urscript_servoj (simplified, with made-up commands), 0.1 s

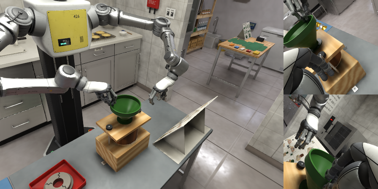R joints 54 60 -84 129 -6 -39 80, 546 -53 335, 30 29 -91, 64 64 42, 0, tips 18 45 133, 26 58 136, 8 60 135, -11 47 60. L joints 67 60 -76 91 121 -58 -70, 620 238 265, 0 0 -100, 18 98 0, 69, tips 12 -8 134, 26 -94 135, 6 -94 135, -11 -43 71. Torso joints 887. Base. Camera 1096 -489 865, -53 64 -56, 72 68 10
right: servoj([0.9389, 1.0496, -1.4740, 2.2528, -0.1037, -0.6734, 1.3903])
right: rq_move(255)
right: set_thumb([0.018, 0.045, 0.133])
right: set_index([0.026, 0.058, 0.136])
right: set_middle([0.008, 0.060, 0.135])
right: set_ring([-0.011, 0.047, 0.060])
left: servoj([1.1671, 1.0543, -1.3268, 1.5911, 2.1112, -1.0194, -1.2274])
left: rq_move(85)
left: set_thumb([0.012, -0.008, 0.134])
left: set_index([0.026, -0.094, 0.135])
left: set_middle([0.006, -0.094, 0.135])
left: set_ring([-0.011, -0.043, 0.071])
set_torso([0.887])
set_base([0.000, 0.000, 0.0000])

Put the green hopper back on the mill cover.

right: servoj([0.9242, 1.0438, -1.4683, 2.2438, -0.1186, -0.6683, 1.3907])
right: set_thumb([0.022, 0.084, 0.111])
right: set_index([0.019, 0.032, 0.121])
right: set_middle([0.006, 0.040, 0.123])
right: set_ring([-0.011, 0.046, 0.061])
left: rq_move(83)
left: set_thumb([0.011, -0.008, 0.134])
left: set_ring([-0.011, -0.044, 0.072])
set_base([0.000, 0.000, -0.0004])
